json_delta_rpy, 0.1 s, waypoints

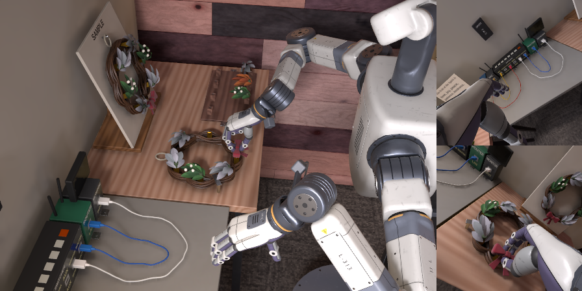R 444 -153 73, 2 2 -100, 100 0 2, 9, tips 15 35 124, 23 59 125, 6 59 124, -10 43 56, -22 42 51. L 381 403 284, 0 0 -100, -100 0 0, 96, tips 15 12 123, 21 -106 124, 4 -106 125, -13 -107 122, -28 -104 102. Base. Camera 371 1054 1141, 8 -75 -66, -99 -12 1

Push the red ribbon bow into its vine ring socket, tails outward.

{"right": {"position": {"x": -2.0, "y": -0.2, "z": -10.0}, "rotation": {"roll": -0.1, "pitch": 0.3, "yaw": 0.0}, "grip": 0.01, "thumb": {"thumb_x": 0.2, "thumb_y": 7.4, "thumb_z": -2.1}, "index": {"index_x": -0.4, "index_y": -4.4, "index_z": -1.6}, "middle": {"middle_x": -0.2, "middle_y": -4.1, "middle_z": -1.4}, "ring": {"ring_x": -0.1, "ring_y": 0.3, "ring_z": -0.2}, "little": {"little_x": 0.4, "little_y": 0.0, "little_z": 0.0}}, "left": {"position": {"x": 0.0, "y": -0.8, "z": 0.3}}}
